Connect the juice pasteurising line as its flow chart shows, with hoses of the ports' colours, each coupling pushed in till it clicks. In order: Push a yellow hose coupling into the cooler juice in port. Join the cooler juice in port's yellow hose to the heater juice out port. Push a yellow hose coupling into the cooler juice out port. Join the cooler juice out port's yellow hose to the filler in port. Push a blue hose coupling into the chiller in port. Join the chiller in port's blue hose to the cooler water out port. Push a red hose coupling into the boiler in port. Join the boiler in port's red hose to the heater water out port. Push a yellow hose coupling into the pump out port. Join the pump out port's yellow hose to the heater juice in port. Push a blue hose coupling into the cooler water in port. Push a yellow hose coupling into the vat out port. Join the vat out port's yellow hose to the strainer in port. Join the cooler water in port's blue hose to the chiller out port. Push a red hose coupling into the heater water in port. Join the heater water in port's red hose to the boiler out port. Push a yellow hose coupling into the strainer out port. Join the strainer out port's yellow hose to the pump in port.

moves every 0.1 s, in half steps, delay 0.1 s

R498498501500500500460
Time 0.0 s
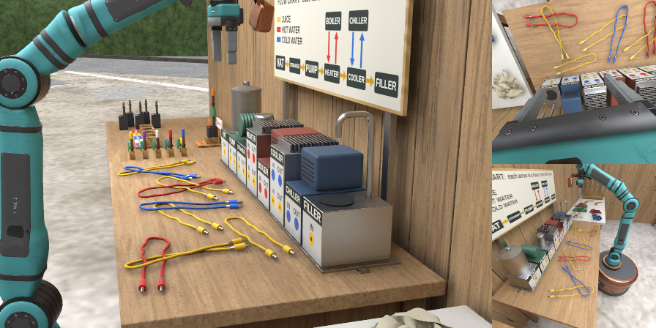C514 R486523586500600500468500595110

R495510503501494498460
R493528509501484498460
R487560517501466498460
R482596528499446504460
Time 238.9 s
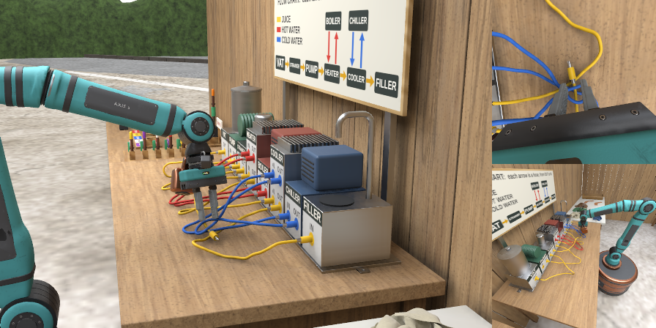C514 R474622587513595473411500454025

R510528488513498506500
R511542484515498506500
R511544484513498506500
R506542487
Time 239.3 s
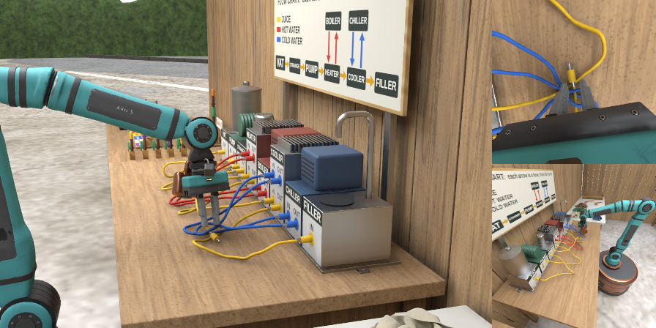C514 R476628585511597480411500454022

R505536491
R502524494
hold
hold
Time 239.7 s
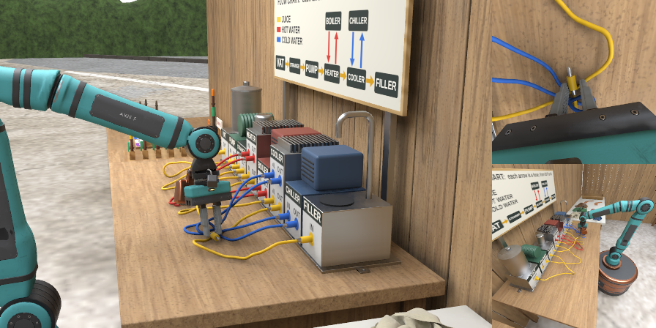C514 R477632584510598482412501453022

hold
R498508499489500495500
R498512499482500491500
R498510499482500491500
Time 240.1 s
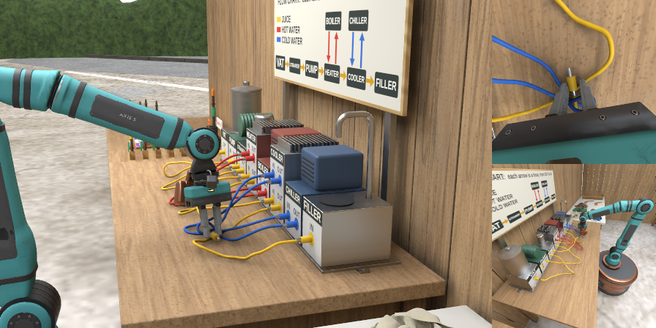C514 R477632584513597478411501453022

hold
hold
hold
hold
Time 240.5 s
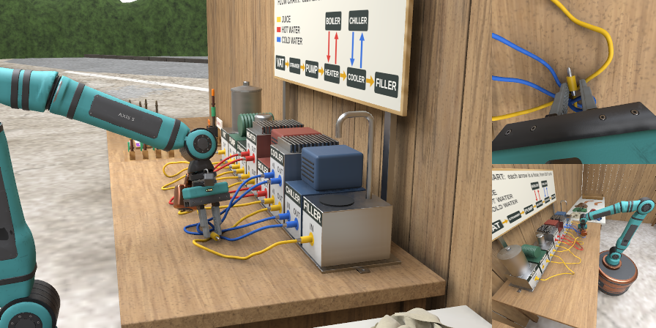C514 R477632584515595474412501453022

R499508498499500502478
hold
hold
hold
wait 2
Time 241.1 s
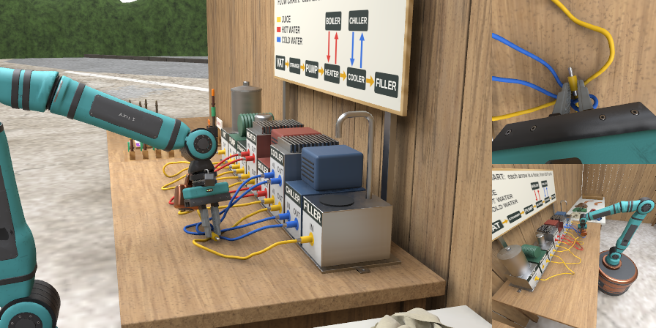C514 R477633584515595474411501453014

R494496498
R488484497
R466468495
R441452496
R410442504498498499500
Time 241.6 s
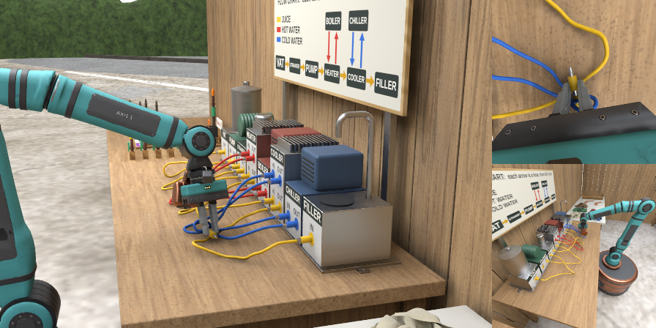C514 R473629584515595473411501454014

R389438517498496501500
R384432542499492504500
R398422567499492502500
R416414591501490502500
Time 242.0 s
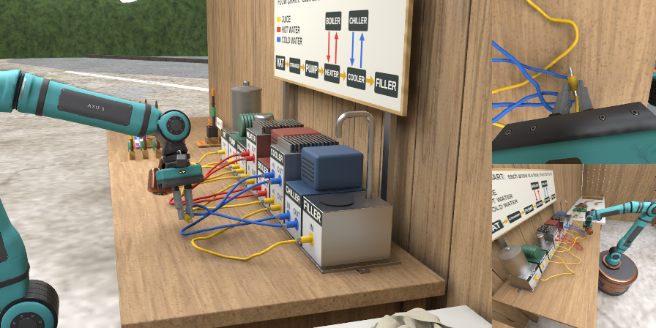C514 R456618589516595473413500451014

R429410605502488501500
R437408615502486501500
R441412623502482501500
R449424631499478502500
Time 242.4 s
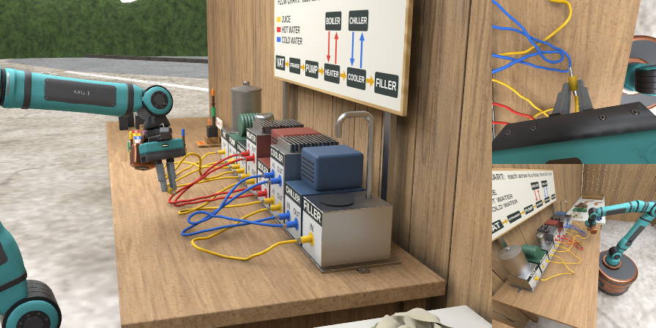C514 R445604607518595474417500444014

R457440640499474502500
R464456650499470502500
R471470656502466501500
R474476661502462501500
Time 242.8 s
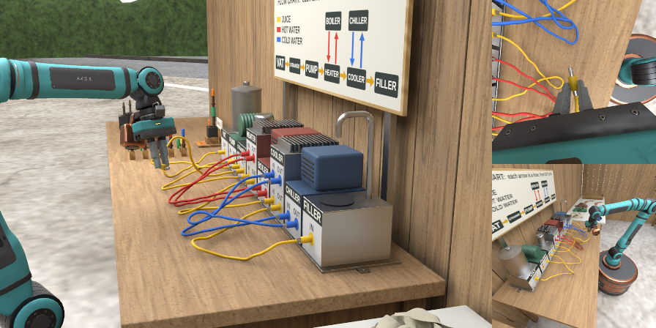C514 R439595630521595476427499432014

R476480661502460501500
R476482661502460501500
R476484661502460501500
R478484662502460501500
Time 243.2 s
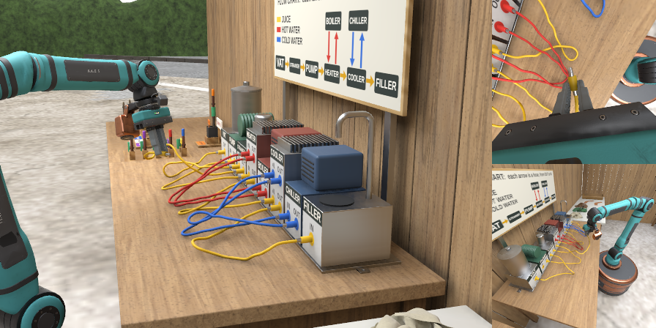C514 R435593656526595482443499417014

R480484662502458501500
R484488662502458501500
R490496661500460500500
R506510657500460500500
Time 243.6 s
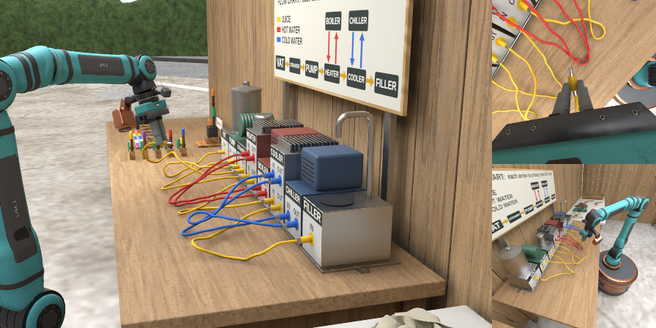C514 R433591682529595488464499407014

R522526652500460500500
R539542644502462501500
R551552639502464501500
R560558635502464501500
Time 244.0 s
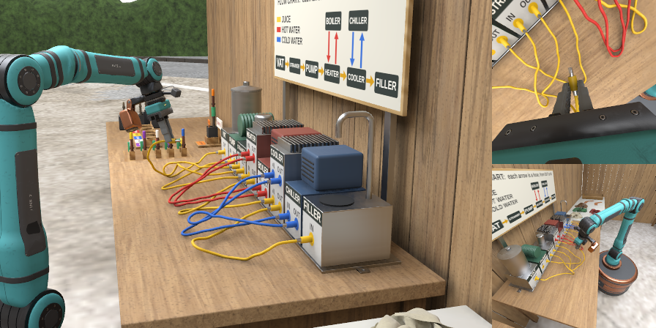C514 R438596706530595494484499401014

R562562634502464501500
R565564632500464500500
R565564630500464500500
R566564628500464500500
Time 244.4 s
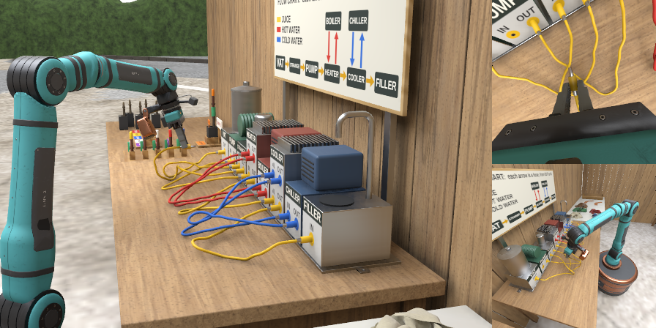C514 R448607728530595500505498400014

R568564623502466499500
R570562607502472499500
R573558587502478499500
R575550560
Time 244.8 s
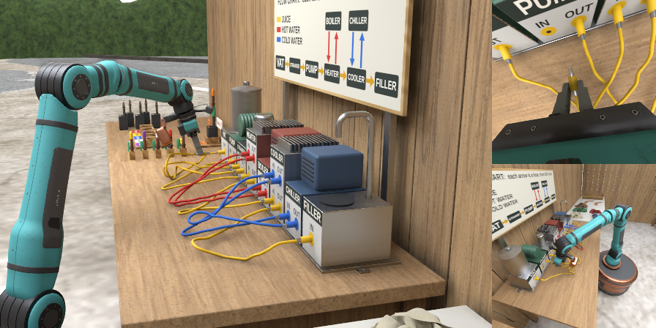C514 R460618747530595505521498402014

R570540538
R557526520
R540514511
hold
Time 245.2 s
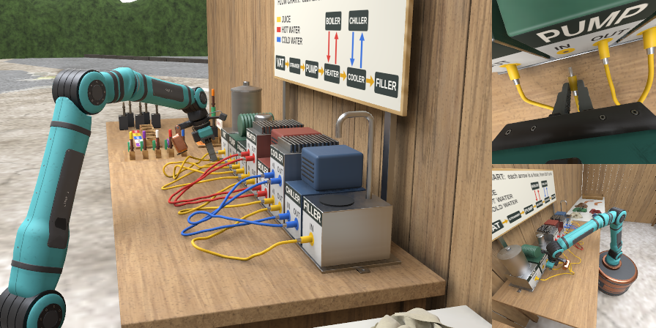C514 R470623752530595506524499403014

R508500500
hold
hold
hold
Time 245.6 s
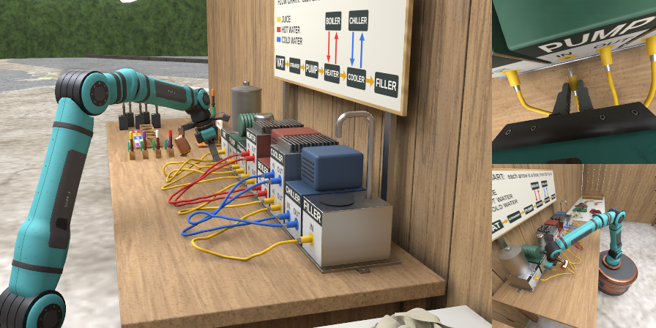C514 R471624752530595506524499403014

hold
hold
hold
R501494496
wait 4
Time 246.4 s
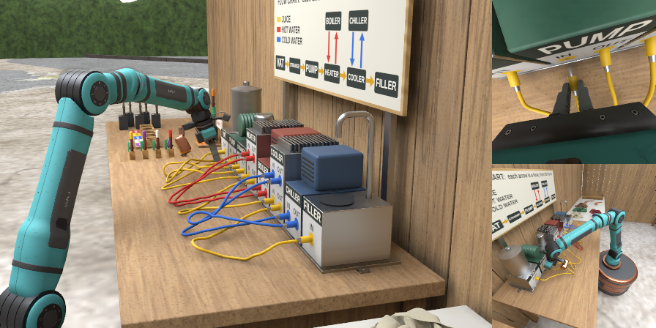C514 R472624752530595506524499403014

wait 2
R506494500501498496500
R514492502504498495500
R520492503504498493500
R522492504
R519494505
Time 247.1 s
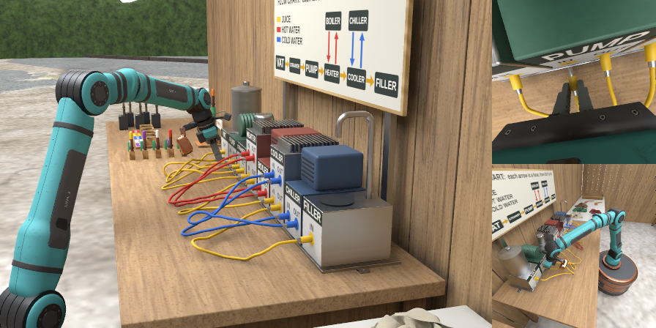C514 R474623753533594508525499403014

R518496503
R512496501501502498500
hold
hold
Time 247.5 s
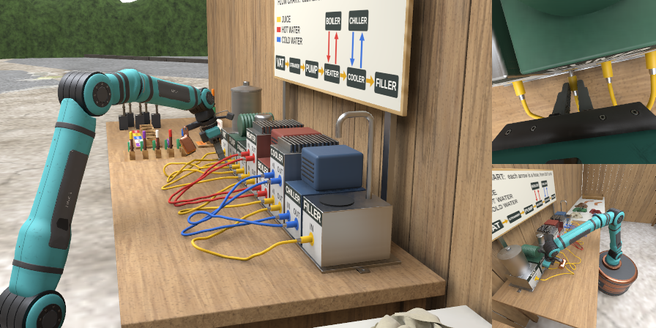C514 R476623754533594508525500403014

hold
R510496501
R518496503
R526496505501500496500
R528496506502500494500
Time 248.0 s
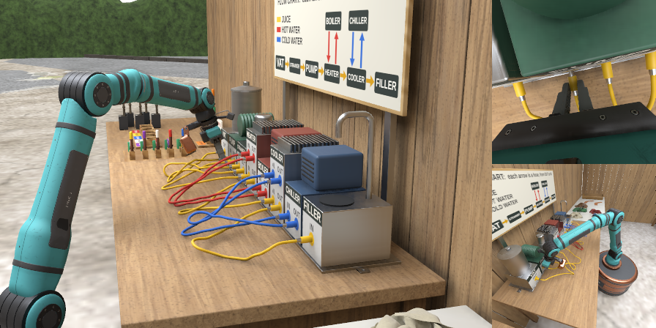C514 R477623754533594508525499403014

R529496506
R529498506
R528498506504498493500
R520498503
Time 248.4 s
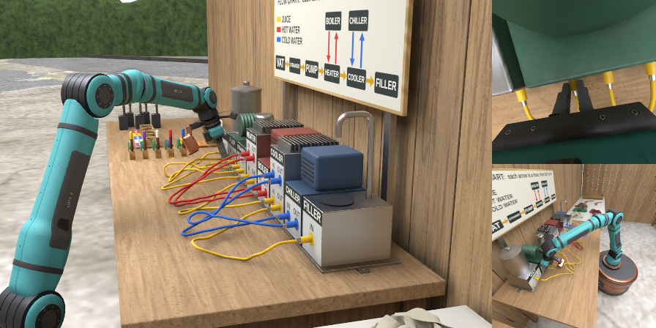C514 R479622754532594507524499403014

R514500502
R506500502
R498500499502500494500
R493500496501500496500
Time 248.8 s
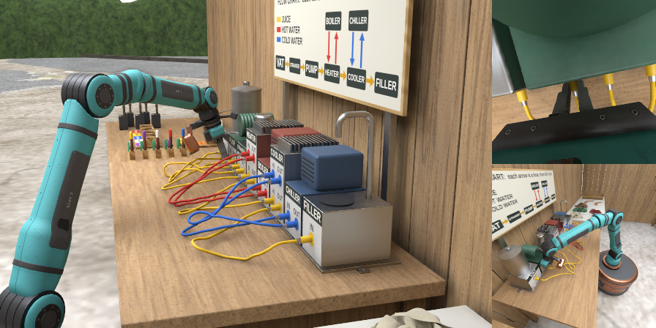C514 R479622754533594508525500403014

R493500496
hold
hold
R499496498500500500500 B500500500
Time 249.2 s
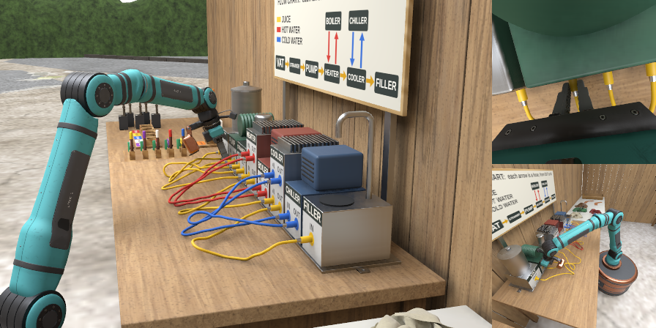C514 R479622754534594509525500403014

hold
hold
hold
R499496498
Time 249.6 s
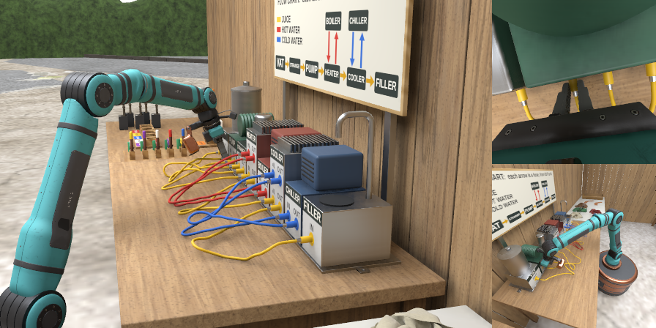C514 R479622754534594509525500403014

hold
hold
hold
R499496498500500500510
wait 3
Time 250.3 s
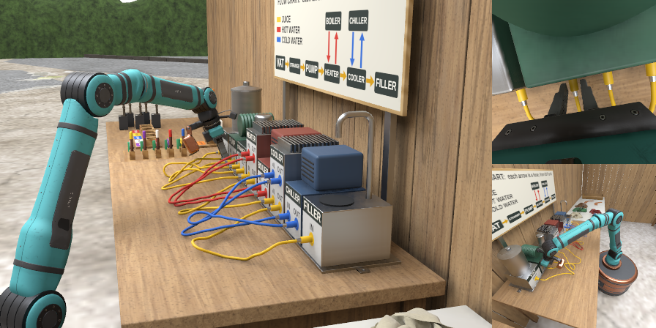C514 R479622754534594509525500403024

R497496497
R495490496
R491482495
R487466494
R483450493
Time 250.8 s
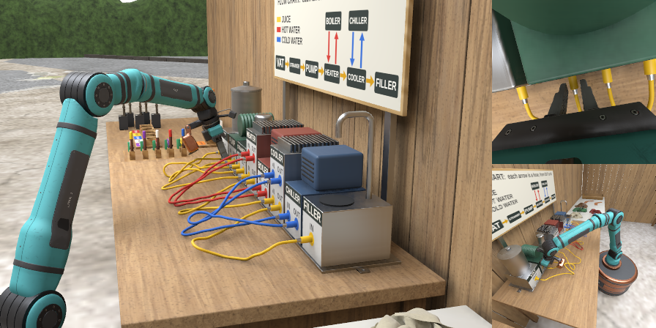C514 R478620754534594509525500403024

R479438492
R475434491
R475440491
R479450492
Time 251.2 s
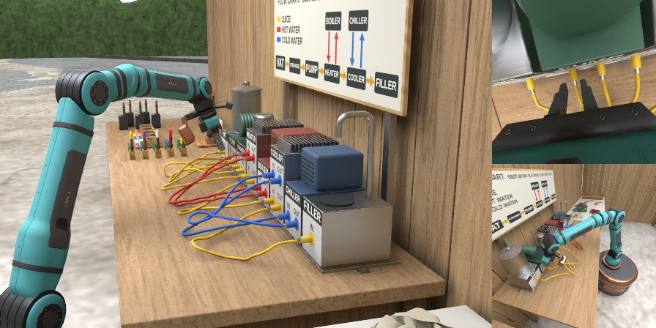C514 R475611753534594509525500403024

R487468494
hold
hold
hold
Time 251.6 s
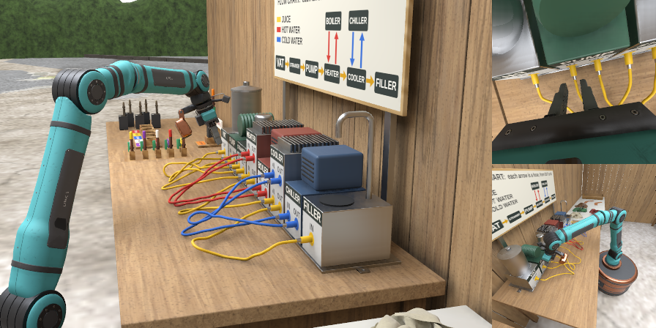C514 R473607753534594509525500403024

hold
hold
R496496499
hold
hold
R497498497
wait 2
R499496498
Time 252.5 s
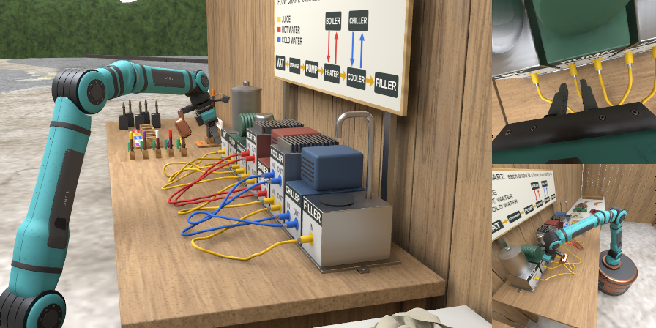C514 R473607753534594509525500403024

R497494497500500500540
R486484490499500502540
R469468483499500504540
R444442470498500506540
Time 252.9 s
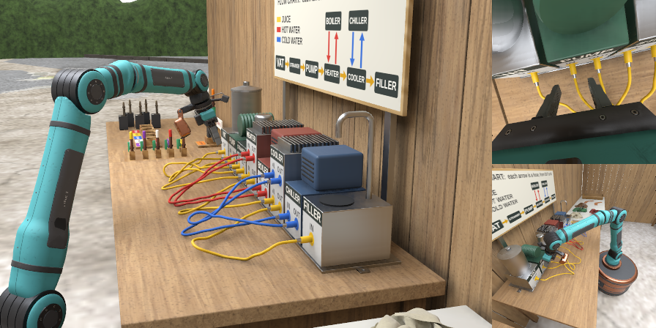C514 R472606752533594508525500403063

R421420457498500508539
R404404448497500510500
R396398442497500512500
R392394441496500513500
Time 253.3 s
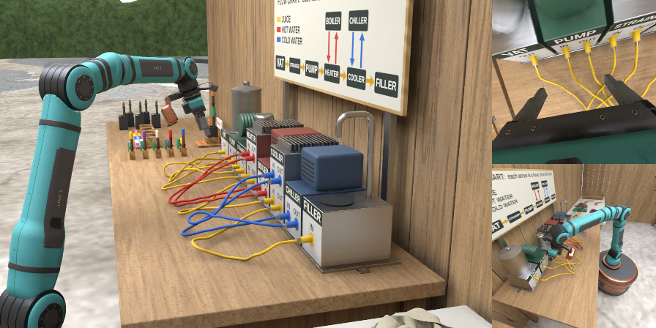C514 R457592745528596507525500403110

R390392440496500513500
R389392442496500513500
R389394442496500513500
R391396443496500513500
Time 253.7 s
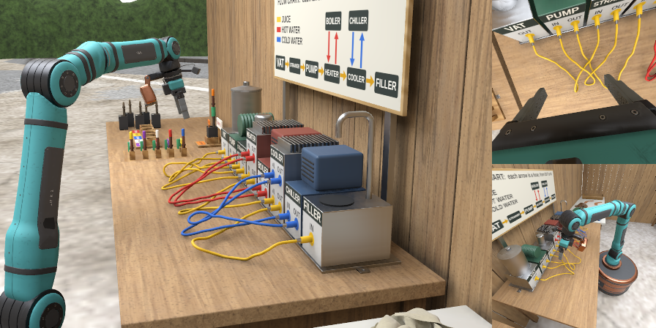C514 R439575736521598505525500403110

R401404445497502512500
R421422457497500510500
R443442467498500508500
R466466480
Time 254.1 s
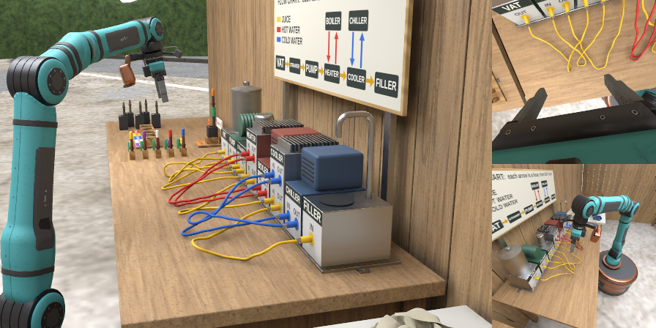C514 R425562728516599504525500403110

hold
hold
hold
R499496498
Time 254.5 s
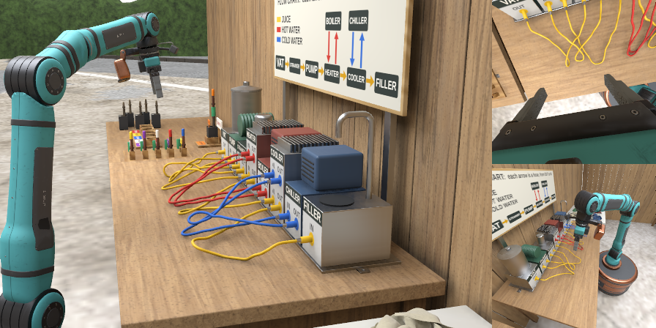C514 R424560727515599503525499403110

hold
hold
hold
hold
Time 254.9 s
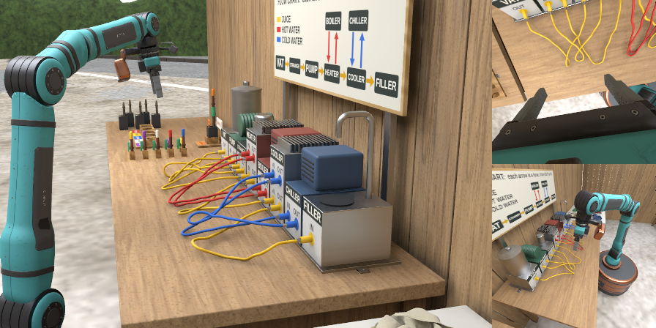C514 R424560727515599503525499403110

hold
hold
hold
hold
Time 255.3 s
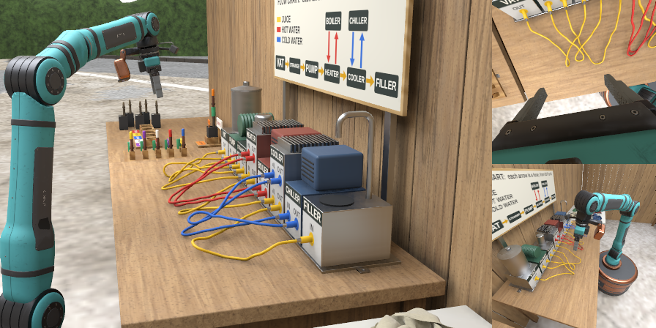C514 R424560727515599503525499403110

done
